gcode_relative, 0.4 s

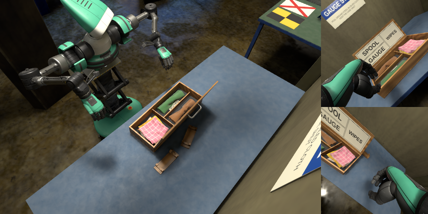R 505 -348 1167, -17 -1 -99, 98 6 -17, 20, tips 15 29 124, 21 64 125, 4 64 125, -13 65 122, -28 67 109. L 449 238 1035, 33 -9 -94, -91 24 -35, 23, tips 15 -28 124, 21 -66 125, 4 -66 125, -13 -66 122, -28 -68 109. Base. Camera 1122 -573 2069, -37 43 -82, 74 68 2

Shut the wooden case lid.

T1 G91 G1 X0.1 Y0.2 Z0.3 A0.0 B0.0 C0.0 S19.7
T2 G91 G1 X0.0 Y0.0 Z0.0 A0.0 B0.0 C0.0 S22.4
M100 (base) 55.2 99.4 -0.3
